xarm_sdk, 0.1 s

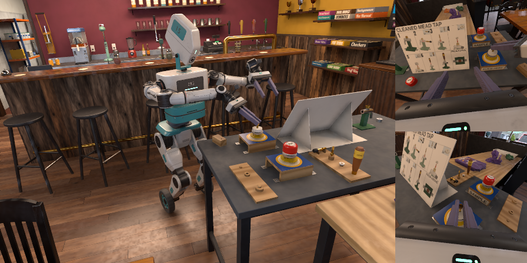R 679 66 138, 82 28 -51, 33 -94 0, 12. L 546 302 210, 79 -21 -58, -26 -97 0, 80. Base. Camera 1492 -801 618, -78 48 -41, 55 84 -6
right.set_servo_cartesian([678.6, 65.6, 137.7, 179.4, -59.6, 19.7])
right.set_gripper_position(82)
left.set_servo_cartesian([545.6, 301.7, 210.5, -179.8, -54.8, -15.1])
left.set_gripper_position(534)
base.move(0.0, 0.0, 0.0)

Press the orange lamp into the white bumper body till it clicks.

right.set_servo_cartesian([678.6, 65.5, 134.7, 179.5, -59.6, 19.7])
right.set_gripper_position(3)
left.set_servo_cartesian([545.6, 301.7, 210.6, -179.8, -54.8, -15.1])
